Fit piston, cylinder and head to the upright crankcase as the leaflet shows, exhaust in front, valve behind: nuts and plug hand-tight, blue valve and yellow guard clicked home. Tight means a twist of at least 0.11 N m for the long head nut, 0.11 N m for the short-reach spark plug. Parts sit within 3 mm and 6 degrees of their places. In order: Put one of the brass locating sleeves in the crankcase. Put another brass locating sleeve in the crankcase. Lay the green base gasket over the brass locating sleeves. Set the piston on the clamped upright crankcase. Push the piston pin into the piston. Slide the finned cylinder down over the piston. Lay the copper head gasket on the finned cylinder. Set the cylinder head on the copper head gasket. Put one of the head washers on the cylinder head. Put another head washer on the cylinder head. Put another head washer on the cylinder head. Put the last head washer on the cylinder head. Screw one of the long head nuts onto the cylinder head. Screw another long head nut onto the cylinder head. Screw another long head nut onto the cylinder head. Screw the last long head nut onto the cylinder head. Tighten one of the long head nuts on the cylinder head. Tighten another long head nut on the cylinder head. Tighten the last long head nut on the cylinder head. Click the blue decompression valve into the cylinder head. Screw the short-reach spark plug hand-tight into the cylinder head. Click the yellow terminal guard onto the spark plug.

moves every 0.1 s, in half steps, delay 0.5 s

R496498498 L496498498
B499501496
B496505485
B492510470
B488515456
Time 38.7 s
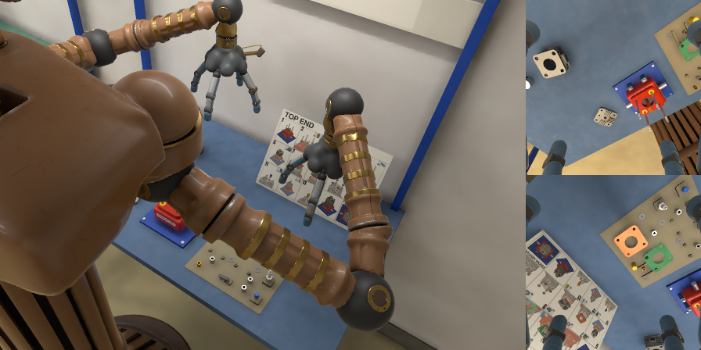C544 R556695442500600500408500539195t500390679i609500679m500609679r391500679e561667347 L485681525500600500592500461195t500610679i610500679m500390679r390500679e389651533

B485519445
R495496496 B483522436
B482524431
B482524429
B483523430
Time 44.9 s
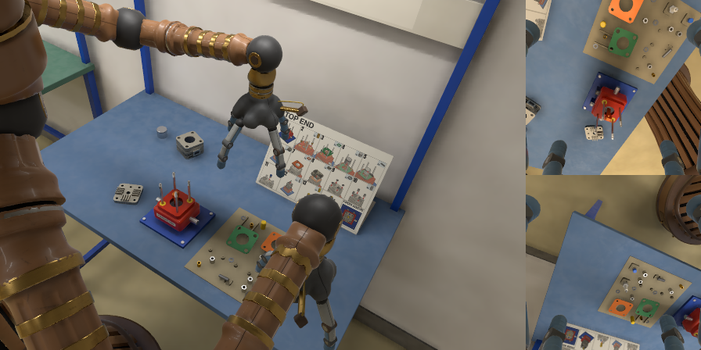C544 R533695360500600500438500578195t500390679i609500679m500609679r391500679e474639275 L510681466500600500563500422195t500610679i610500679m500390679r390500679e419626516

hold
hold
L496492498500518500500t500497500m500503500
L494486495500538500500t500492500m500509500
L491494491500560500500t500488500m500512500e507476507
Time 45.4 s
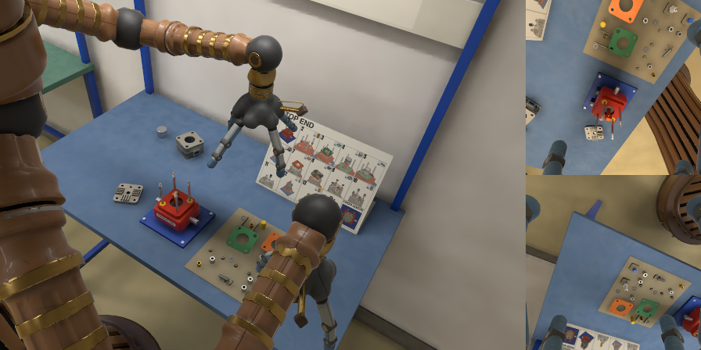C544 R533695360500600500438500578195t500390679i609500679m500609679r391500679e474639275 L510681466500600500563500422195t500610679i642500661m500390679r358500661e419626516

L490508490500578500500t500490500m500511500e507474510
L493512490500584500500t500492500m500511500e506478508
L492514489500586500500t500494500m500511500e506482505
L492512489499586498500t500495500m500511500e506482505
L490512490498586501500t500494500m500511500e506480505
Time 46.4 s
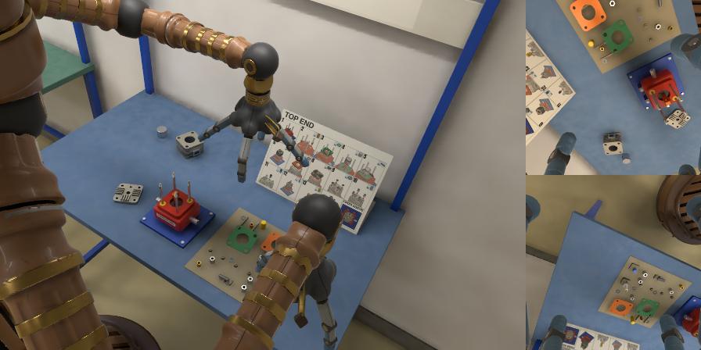C544 R533695360500600500438500578195t500390679i609500679m500609679r391500679e473639275 L508683462500600501466501406158t500591679i646500658m500414679r354500658e420619519

L490548490500586500500t500492500m500511500e505500494
L491562491500582500500t500492500m500505500e505510489
L491574491500574500500t500491500m500504500e507516485
L493574493499556498500t500489500e505520484
L494568495499538498500t500498499m500505499e503522483
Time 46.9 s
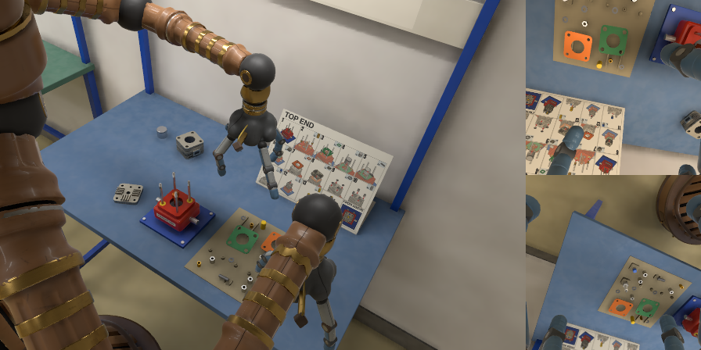C544 R533695360500600500438500578195t500390679i609500679m500609679r391500679e474639275 L507688459500600501411500455131t500580679i646500658m500430679r354500658e422614520

L495564496500526500500t500487497i497500503m500521495r503500503e503524480
R496498501 L495562496500520500500t500496500i500500499m500499500r500500499e503526480
L496562498499516498500t500490499i499500501m500508498r501500501e501526482
L494562499500512497500t500502501i502500498m500489502r498500498e503524480
L496562498500508497500
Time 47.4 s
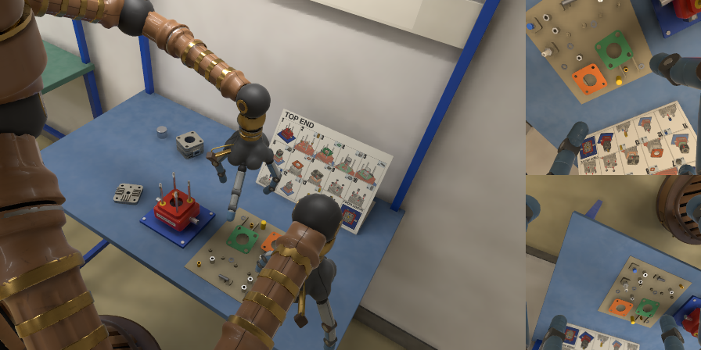C544 R533695360500600500438500578195t500390679i609500679m500609679r391500679e474639275 L506706457500600500403500525107t500566679i646500658m500440679r354500658e423617518

L496562498499506498500
L496562501500504500500i502500498r498500498
L496560501
L497562500i504500496e504524472
L497562500500500497500
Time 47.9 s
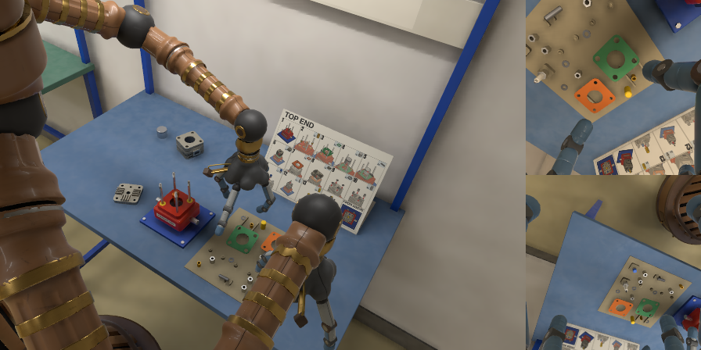C544 R533695360500600500438500578195t500390679i609500679m500609679r391500679e474639275 L505724456500600500410500543088t500556678i646500658m500448677r354500658e423623513

L497562502
L496560501
L496554501
L496544498
L497522500
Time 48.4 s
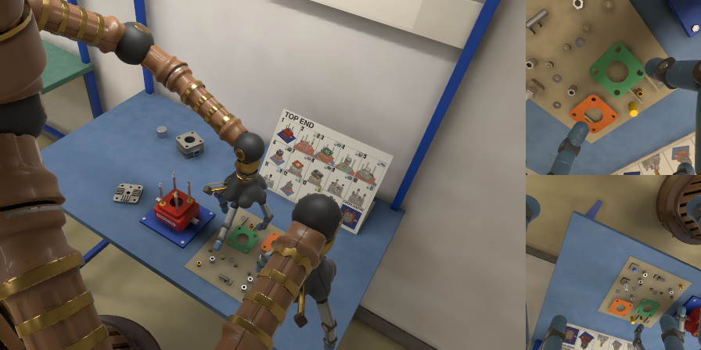C544 R533695360500600500438500578195t500390679i609500679m500609679r391500679e474639275 L505744456499600500411499546100t500560678i644500660m500441679r356500660e423631506

hold
L496498501
hold
hold
L498498501
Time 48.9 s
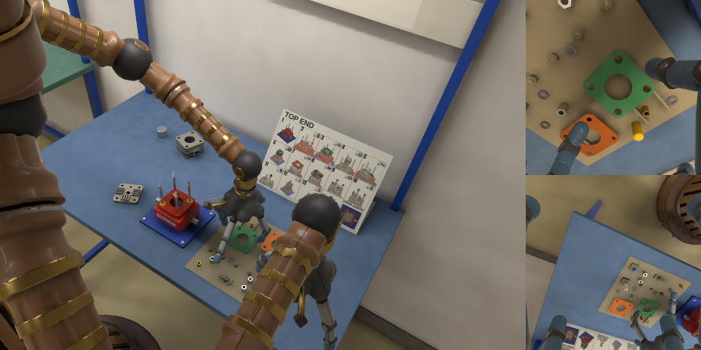C544 R533695360500600500438500578195t500390679i609500679m500609679r391500679e474639275 L505759456500600500411500547100t500560678i643500660m500441679r356500660e423639499

L498504501
L500514500e511500482
L500524500
L501530502500498500500
L498534501
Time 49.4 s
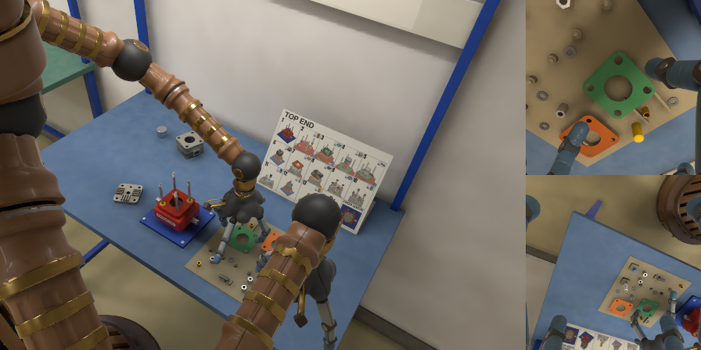C544 R533695360500600500438500578195t500390679i609500679m500609679r391500679e474639275 L505759456500600500411500546100t500560678i643500660m500441679r356500660e423639499

L497536500
L497530500
L497512500
hold
hold
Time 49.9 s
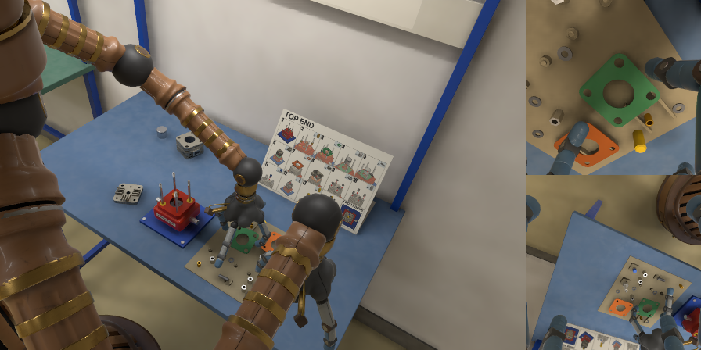C544 R533695360500600500438500578195t500390679i609500679m500609679r391500679e474639275 L506765456499600500411500546100t500560678i643500660m500441679r356500660e424641494

hold
hold
Lt500496500i503500497m500505500r498500498
hold
Lt500496500
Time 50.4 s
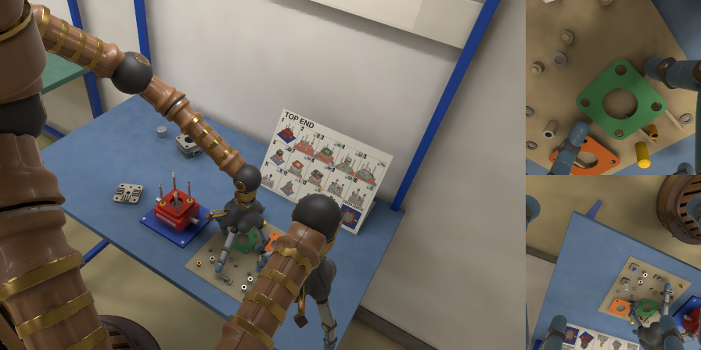C544 R533695360500600500438500578195t500390679i609500679m500609679r391500679e474639275 L506770456500600500411500546100t500560678i643500660m500441679r356500660e424644490

Lt500496500m500505500
Lt500496500
Lt500496500m500504500
Lt500496500m500504500
Lt500496500m500504500
Lt500496500m500504500
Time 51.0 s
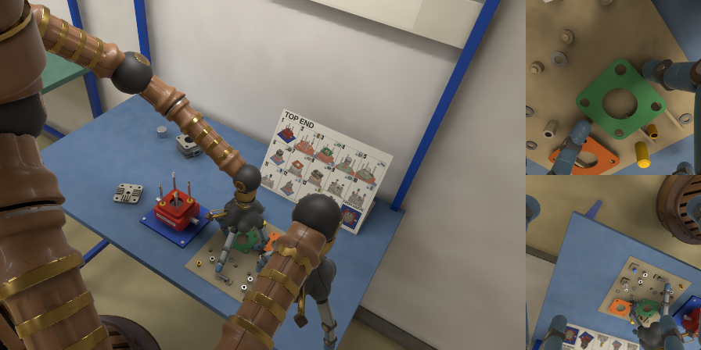C544 R533695360500600500438500578195t500390679i609500679m500609679r391500679e474639275 L506770456500600500411500546092t500556679i643500661m500445679r357500660e424644490

Lt500501500m500504500
Lt500498499i503500497m500504499
Lt500495499i501500499m500507498r500500499
Lt500494499i499500500r501500501
Li499500501r501500501
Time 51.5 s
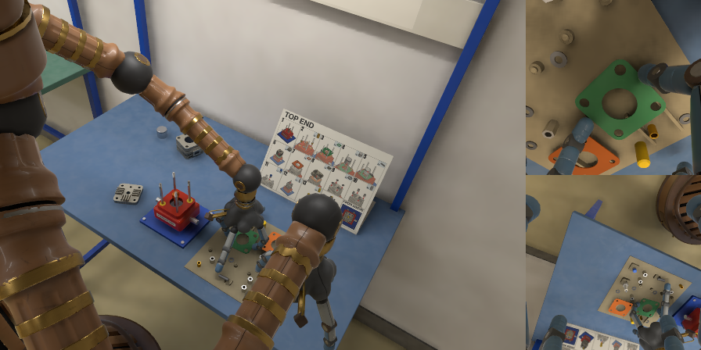C544 R533695360500600500438500578195t500390679i609500679m500609679r391500679e474639275 L506770456500600500411500546080t500550679i642500661m500451679r357500661e424644490

Lt500495499m500506499
Ri503500499r498500499 Lt500495499i501500499m500507499r501500500
Ri512500495r488500495 Lt500495499m500507499r502500501
Ri521500490r479500490 Lt500495499i498500501m500508498r502500502
Ri528500484r471500484 Lt500495499i496500503m500509498r507500505
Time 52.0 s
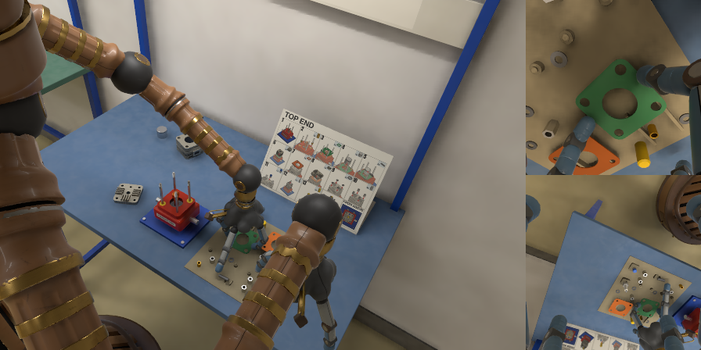C544 R533695360500600500438500578195t500390679i609500679m500609679r391500679e474639275 L506770456500600500411500546075t500548678i640500663m500454678r360500663e424644490

Rr479500487 Lt500494498i493500505m500510497r508500506
Ri515500489r484500488 Li492500505m500511496r506500504
Ri509500493 Lt500493498i494500504m500512496r505500503
Lt500492497i494500504m500514495r505500503
Rr498500498 Lt500491497i493500504m499515495r506500504
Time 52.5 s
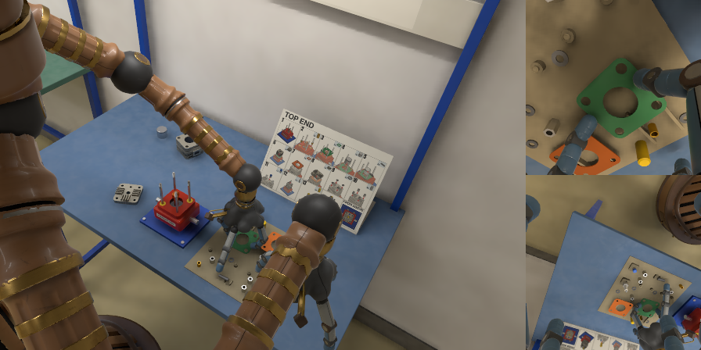C544 R533695360500600500438500578195t500390679i616500676m500609679r384500676e474639275 L506770456500600500411500546067t500543677i639500664m500457678r362500664e424643490

Lt500490496m499516494r507500504
L496500501t500489496i495500503m499517493
Li494500503m500518493r504500502
L496498501i494500503r505500502
L496496501
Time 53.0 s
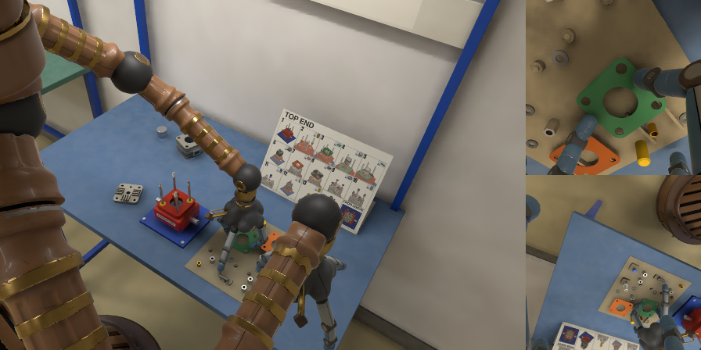C544 R533695360500600500438500578195t500390679i645500658m500609679r355500658e474639275 L506770456500600500411500546066t500543678i629500670m501457678r371500670e424643490

Li496500502r505500502
L496494501
hold
L497494500
L497492500
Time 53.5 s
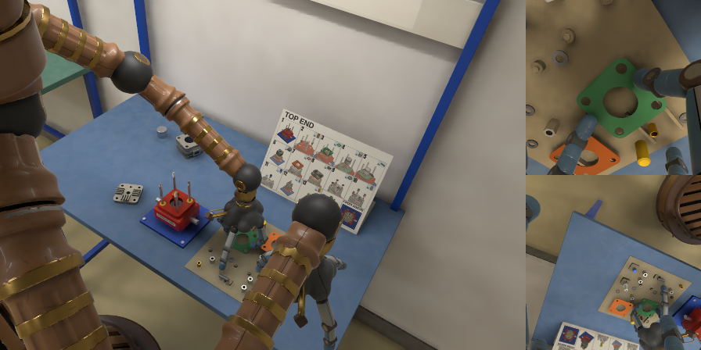C544 R533695360500600500438500578195t500390679i646500657m500609679r354500658e474639275 L506770456500600500411500546066t500543678i620500675m500458678r379500675e424643490

L497480500
L496462501e504482522
R489500508t500506500m500495500 L498438501e503470535
R478502524t500511500m500489500 L498414501e500464544
R463518541t500512500m500489500 L495398504e501456549
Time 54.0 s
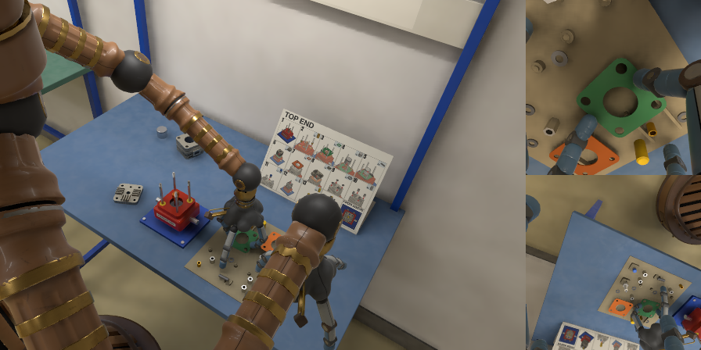C544 R533695360500600500438500578195t500390679i646500657m500609679r354500658e474639275 L506769456500600500411500546066t500543678i616500677m500458678r383500676e424643491

R450542556t500509500m500489500 L490394507e498454551
R441556565t500506500m500489500 L479400518e486458555
R439560569t500505500m500489500 L462412533498502501500e471464563
R439560569t500505500m500489500 L444430548e456470569
R438560567t500507500m500489500 L429454562e442478570
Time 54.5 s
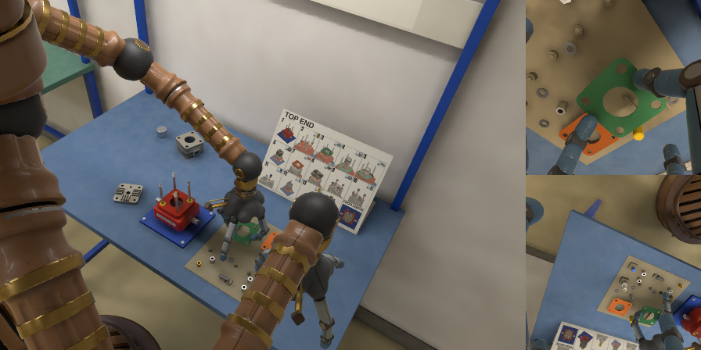C544 R531696362500600500438500578188t500396679i646500657m500604679r354500658e474640276 L506756456501600500411500546066t500543678i616500677m500458678r383500676e423637500

R438558567t500508500m500489500 L422474569500502503500e432482567
R439560566t500508500m500489500 L420482573e427486560
R439560566t500508500m500489500 L419486572500502503500e422488556
R441560568t500508500m500489500 L420488570e423484554
R441560568t500508500m500488500 L419488572500502503500e420480550
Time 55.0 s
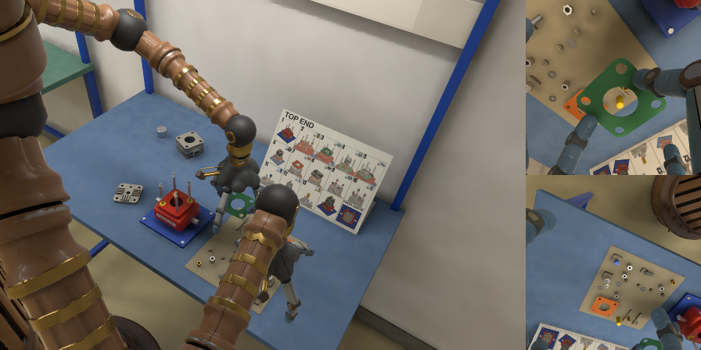C544 R517711379500600500438500578158t500409679i646500657m500586679r354500658e473650285 L499731463501600500411501547066t500543678i616500677m500458678r383500676e416627519

R439560566t500508500m500488500 L420486573e418476547
R439560566t500508500m500488500 L420486573501502502500e416478541
R439558566t500510500m500487500 L419486572e414474538
R439558566t500511500m500487500 L419486572498502501500e416470534
R439560566t500512500m500487500 L421486572e415468530
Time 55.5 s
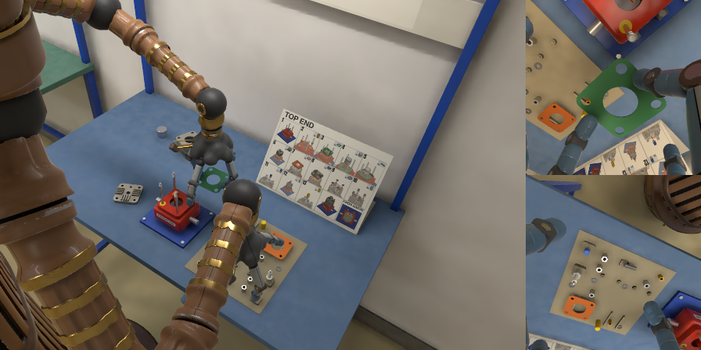C544 R501728398500600500438500578129t500421679i646500657m500570679r354500658e471661298 L478726482501600500412501548066t500543678i616500677m500458678r383500676e394622536

R443560564t500512500m500487500e455542567 L420488570500502503500e416470524
R446558562t500513500m500487500e419550572 L420486570e418466520
R457554546t500513499m500487499e419542559 L421486568501502502500e417464516
R478546524t500513499m500486499 L422486569e419464512
R494534505t500513500m500487500 L422486569500502500500e419464507
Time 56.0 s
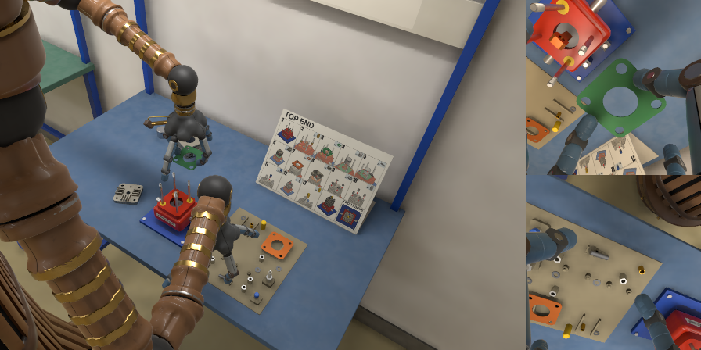C544 R485745417500600500438500578096t500435679i646500658m500551679r354500658e466671314 L456722503501600500413501550066t500543678i616500677m500458678r383500676e369615548

Rt500511500m500495500 L423486568e421462503
Rt500511500m500495500 L425484567
R502498496t500512500 L423484568500502503500
Rt500502499m500493498 L424496565
Rt500511494i497500503m500479489r505500504 L430512563501502502500
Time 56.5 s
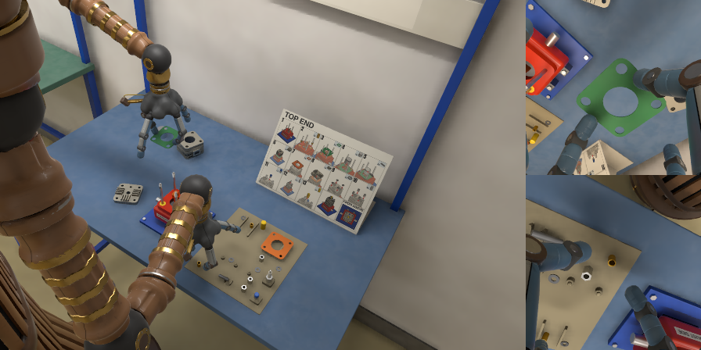C544 R473761431500600500437500578057t500455679i646500658m500532679r354500658e452680330 L434719523501600500414500551066t500543678i616500677m500458678r383500676e344605554

Rt500504500i499500500m500501500r499500500 L449528545e467498492
Rt500508498i499500501m500493496r502500502 L475538520e492512496
Rt500513493i496500504m500485490r506500505 L495532504
Rt500499502i502500499m500507503r499500499 L502514496
hold
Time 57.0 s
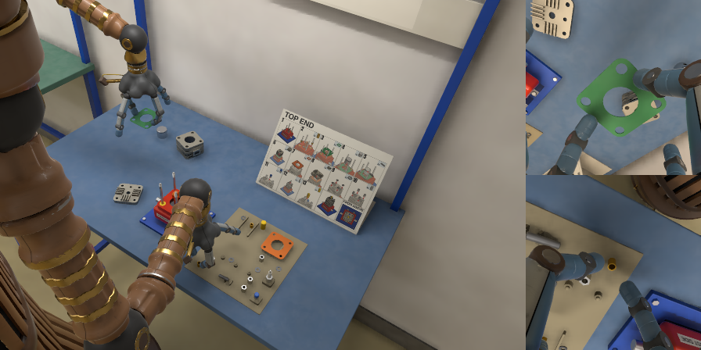C544 R473763431500600500437500578032t500472679i646500658m500524679r354500658e451680330 L415716540500600500415500553066t500543678i616500677m500458678r383500676e322596553

Rt500491506
Ri502500498
L498498497
hold
R499498496 L498496494
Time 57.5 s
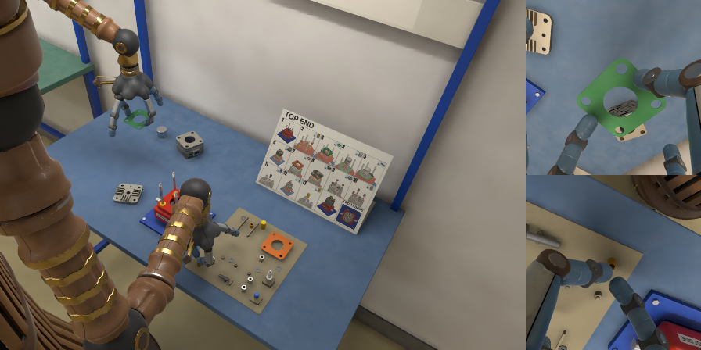C544 R474763431500600500438500578002t500485673i643500660m500507670r359500662e451680330 L407724549500600500415500553066t500543678i616500677m500458678r383500676e318598551

Ri503500497
hold
R499500496
hold
R499502498
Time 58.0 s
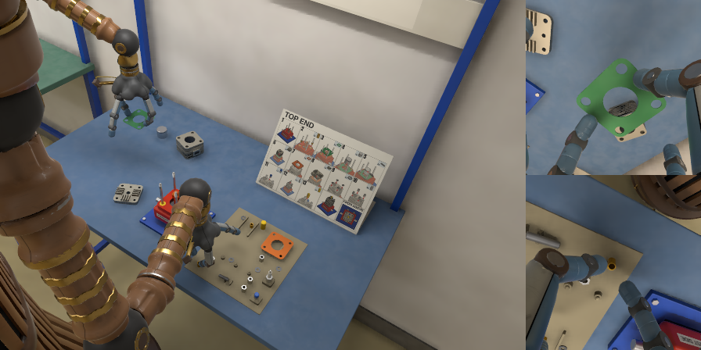C544 R473763431500600500437500578027t500476679i644500660m500523678r355500658e451680330 L406724549500600500415500553066t500543678i616500677m500458678r383500676e318598551

R501512502e479508515 L500498497
R504524502e465512520
R503532500
R500534497
R499522498
hold
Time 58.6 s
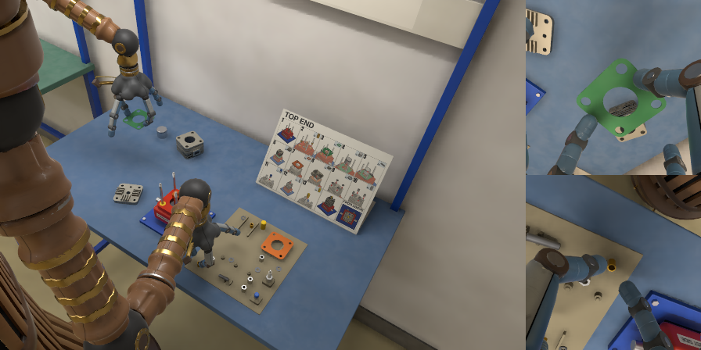C544 R473763431500600500438500578027t500476679i644500660m500523678r355500658e452680329 L406724548500600500415500553066t500543678i616500677m500458678r383500676e318598551

R499500496
Rt500503500i502500498m500498500
Rt500505500m500496500
Rt500505500
Rt500505500i503500497m500496500
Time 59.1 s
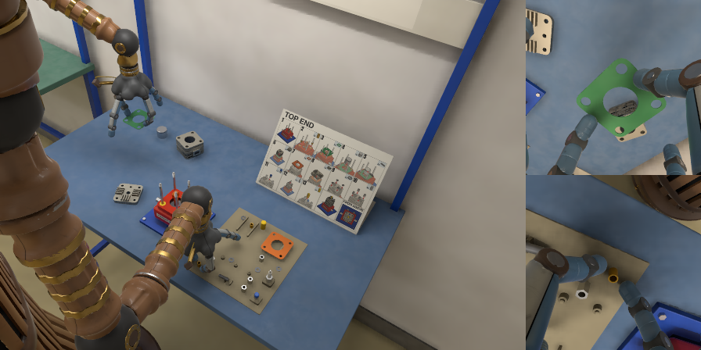C544 R474771432500600500437500578027t500476679i644500660m500523678r355500658e447682332 L406724549500600500415500553066t500543678i616500677m500458678r383500676e318598551

Rt500505500m500496500
Rt500505500m500496500
Rt500505500m500495500
Rm500495500
Rt500501499m500498499
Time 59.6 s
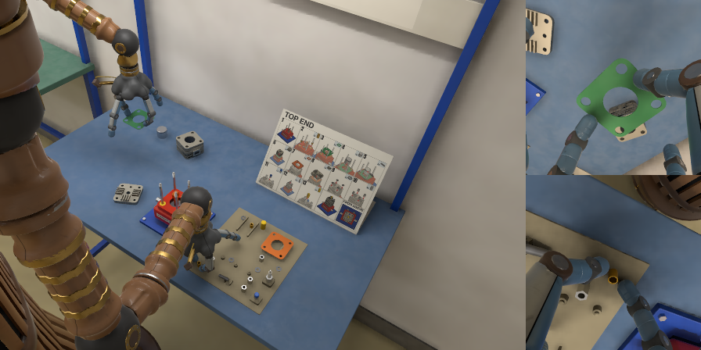C544 R474771431500600500438500578020t500480679i643500661m500520679r355500658e447682332 L406724548500600500415500553066t500543678i616500677m500458678r383500676e318598551

Rt500504497i502500498m500494496r503500503
Rt500505496i497500502m500493495r507500506
Rt500506497i495500504r508500506
Rt500505498i495500504m500494497r508500506
Ri498500502r508500506
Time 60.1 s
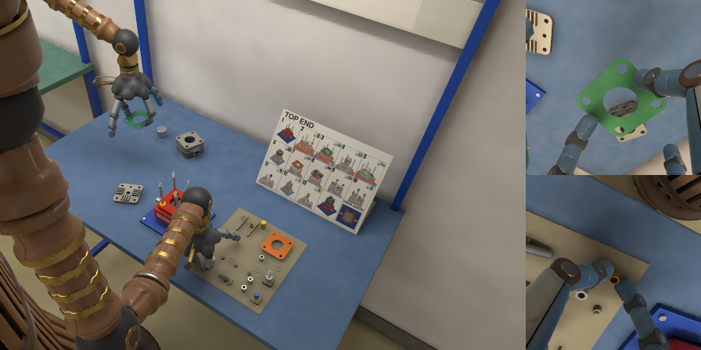C544 R474771432500600500438500578009t500487679i642500661m500515679r355500658e447682332 L406724549500600500415500553066t500543678i616500677m500458678r383500676e318598551

Ri499500501r508500505
R500496497r508500505
R500480497i499500501r508500505
R500458497r507500504
R499434498r507500504
